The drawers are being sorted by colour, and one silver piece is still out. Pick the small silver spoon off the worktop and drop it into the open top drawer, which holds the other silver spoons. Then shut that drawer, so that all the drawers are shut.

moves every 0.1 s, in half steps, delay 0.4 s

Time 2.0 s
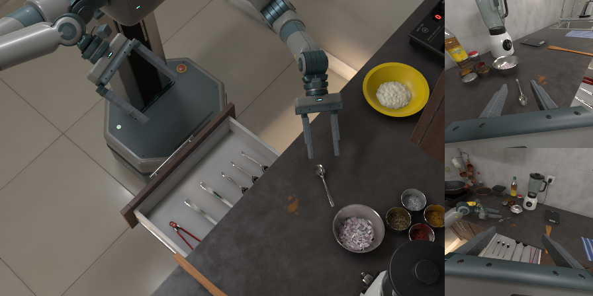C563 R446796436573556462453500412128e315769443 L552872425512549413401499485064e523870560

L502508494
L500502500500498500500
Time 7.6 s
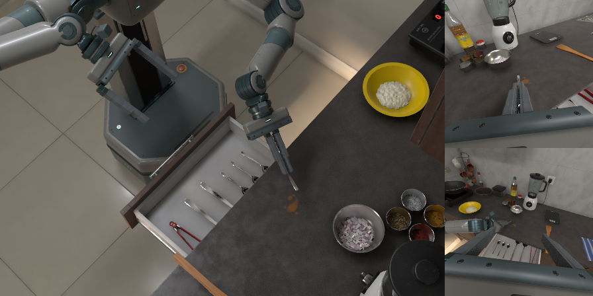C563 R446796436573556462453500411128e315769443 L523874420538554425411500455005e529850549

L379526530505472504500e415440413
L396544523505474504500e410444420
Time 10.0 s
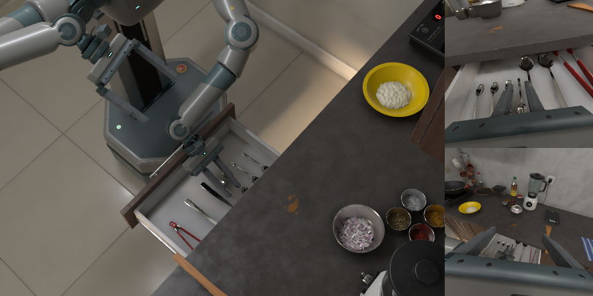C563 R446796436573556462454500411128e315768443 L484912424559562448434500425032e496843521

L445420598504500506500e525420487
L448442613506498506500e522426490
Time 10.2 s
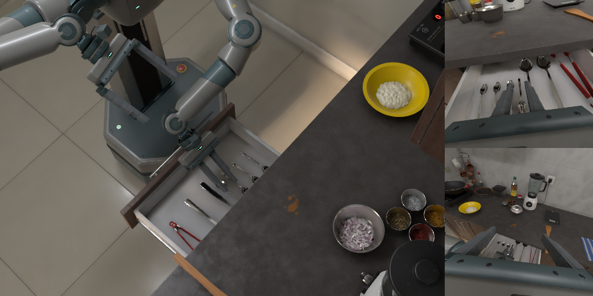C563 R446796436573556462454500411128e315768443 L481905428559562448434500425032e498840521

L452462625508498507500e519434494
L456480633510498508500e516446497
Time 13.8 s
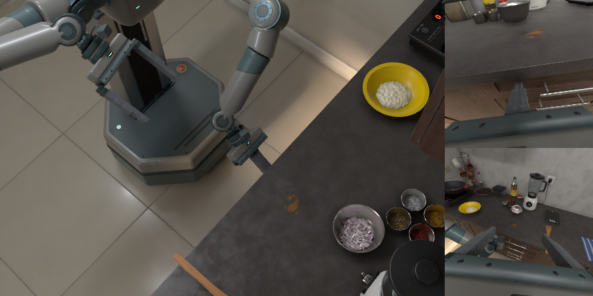C563 R446796436573556462453500411128e315768443 L521915431561558446434500425000e515826526

hold
L497498503
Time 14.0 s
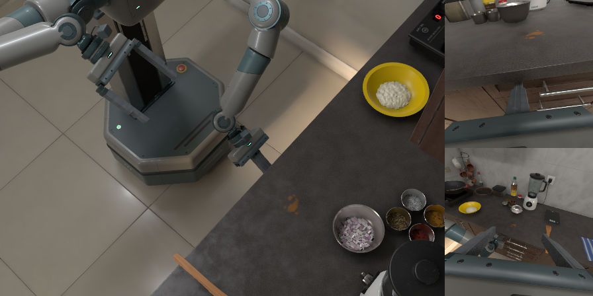C563 R446796436573556462453500411128e315768443 L521915430561558446434500425000e515826526

hold
hold
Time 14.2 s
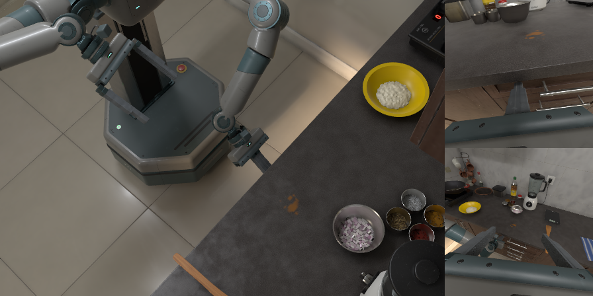C563 R446796436573556462454500411128e315768443 L521915430561558446434500425000e515826526

L499498502
hold
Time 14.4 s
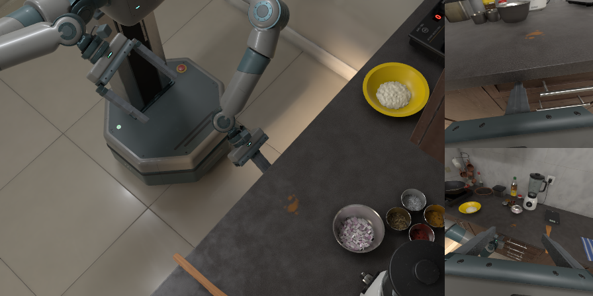C563 R446796436573556462454500411128e315768443 L521915430561558446434500425000e515826526

hold
L493496508
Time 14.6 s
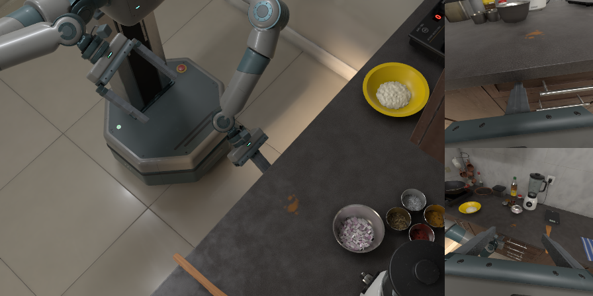C563 R446796436573556462453500411128e315768444 L520915430561558446434500425000e515826526

L484492516
L469486530
L455480542
L440470556
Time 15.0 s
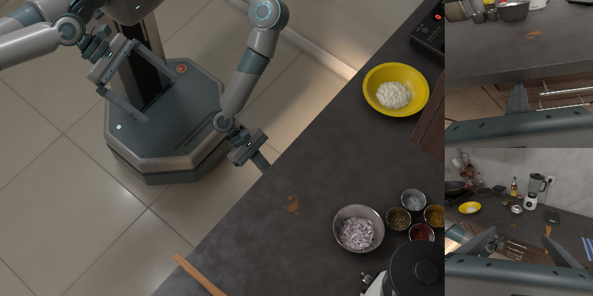C563 R446796436573556462453500411128e315768444 L520915431561558446434500425000e515826526

L431460564500500500540e505472497
L430452565500500500540e502466494
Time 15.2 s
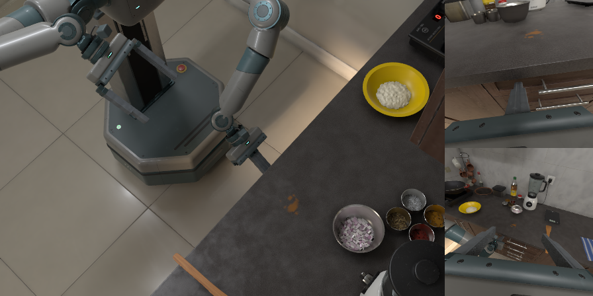C563 R446796436573556462453500411128e315768444 L518914432561558446434500425000e516826526

L436450559500498500540e495468490
L446456550501498498540
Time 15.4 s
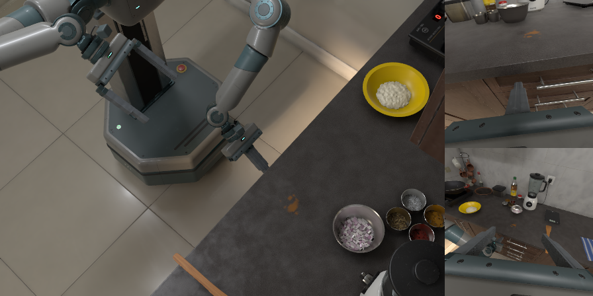C563 R446796436573556462454500411128e315768444 L513912437561558445433500425000e517824527

L457464541501498498540
L469474530500500500540
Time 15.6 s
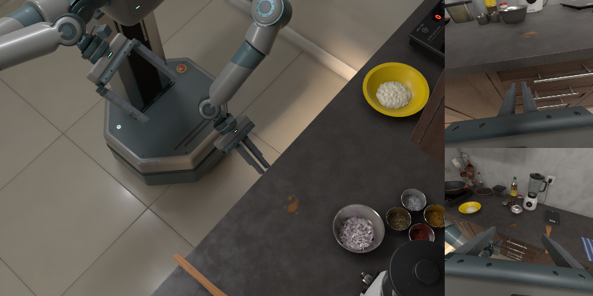C563 R446796436573556462454500411128e315768444 L507909442561558445433499426040e517821527

L480484521500500500532
L490490511
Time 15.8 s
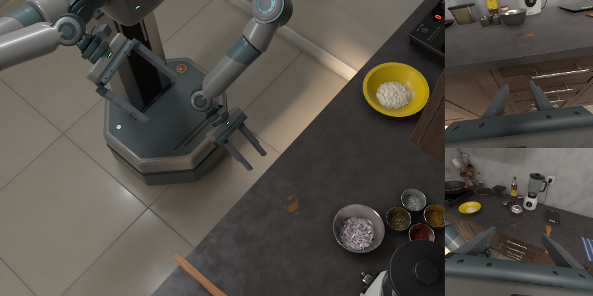C563 R446796436573556462454500411128e315768444 L502905446561557445434500425080e517819526

hold
hold
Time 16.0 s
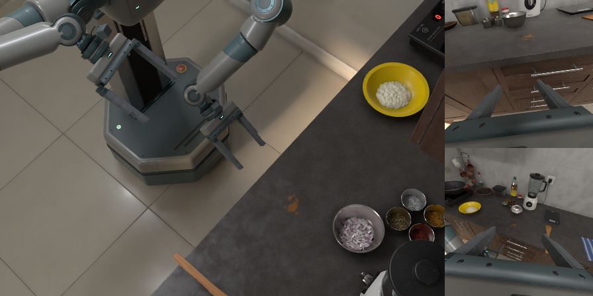C563 R446796436573556462454500411128e315768444 L499902449561557446434500425120e517817526

hold
hold
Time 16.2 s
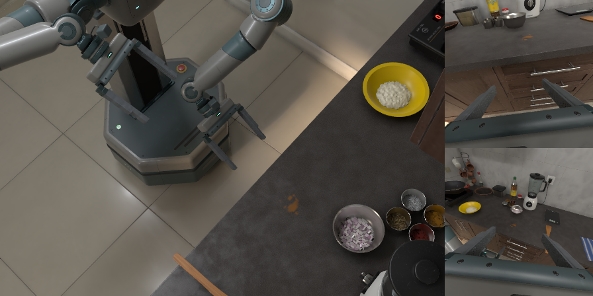C563 R446796436573556462454500411128e315768444 L498902450561557445434500425127e517817526

hold
hold
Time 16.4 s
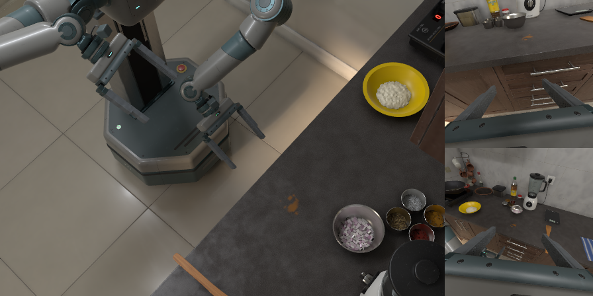C563 R446796436573556462453500411128e315768444 L498901450561557446434500425127e517817526

hold
hold
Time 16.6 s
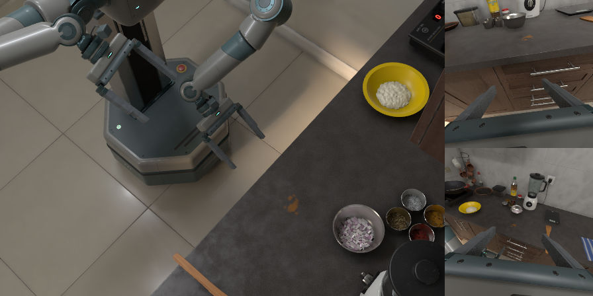C563 R446796436573556462453500411128e315768444 L498901450561557446434500425127e517817526

hold
hold
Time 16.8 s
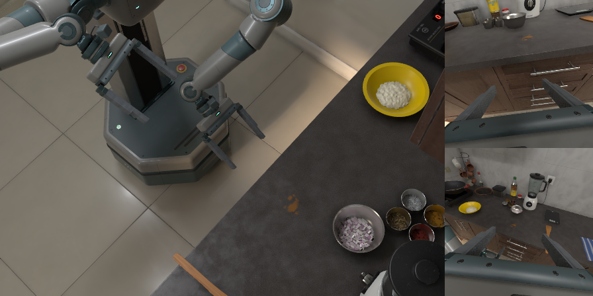C563 R446796436573556462453500411128e315768444 L498901450561557446434500425127e517817526

hold
hold
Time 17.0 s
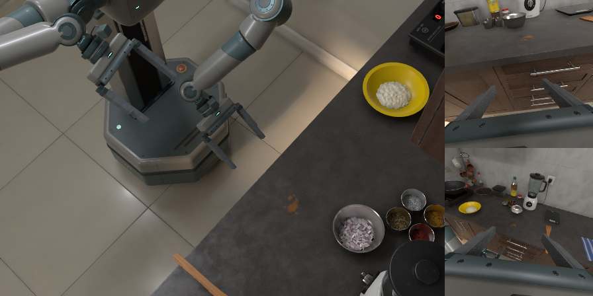C563 R446796436573556462453500411128e315768444 L498901450561557446434500425127e517817526

done
